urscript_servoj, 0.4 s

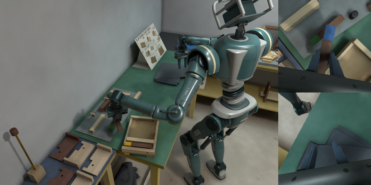R joints 67 10 -72 83 -104 103 -102, 428 8 141, -19 3 -98, 14 99 0, 40. L joints -41 48 65 87 -110 91 -50, 197 669 114, 26 -4 -96, -19 -98 -1, 24. Torso joints 422. Base. Camera -663 980 989, 70 -38 -60, -50 -87 -3
servoj([1.1623, 0.1759, -1.2481, 1.4562, -1.8166, 1.7946, -1.7844]) # right
rq_move(161) # right
servoj([-0.7233, 0.8409, 1.1269, 1.5245, -1.9182, 1.5899, -0.8730]) # left
rq_move(200) # left
set_torso([0.422])
set_base([0.000, 0.000, 0.0000])

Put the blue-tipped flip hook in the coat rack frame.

servoj([1.1614, 0.1761, -1.2488, 1.4564, -1.8179, 1.7934, -1.7846]) # right
servoj([-0.7777, 0.5483, 1.2625, 1.8545, -2.0851, 1.6312, -0.3447]) # left
rq_move(255) # left
set_base([0.000, 0.000, 0.0001])
